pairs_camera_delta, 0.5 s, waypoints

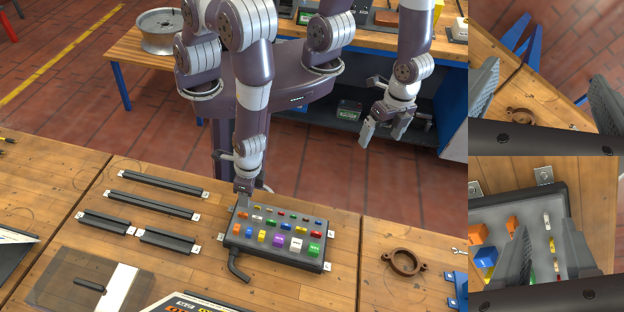R 34 116 923, 0 67 74, 29 -71 64, 34. L 402 -50 905, 0 67 75, 96 -21 20, 94. Base. Camera 855, 0 -67 -74

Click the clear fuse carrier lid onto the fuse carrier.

R: position x=-69 y=+8 z=-47 grip=+15 | L: position x=+0 y=+0 z=+0 rotation rx=-0.1 ry=+0.0 rz=+0.0 | base forward=+0 left=+0 turn_left=+0.0
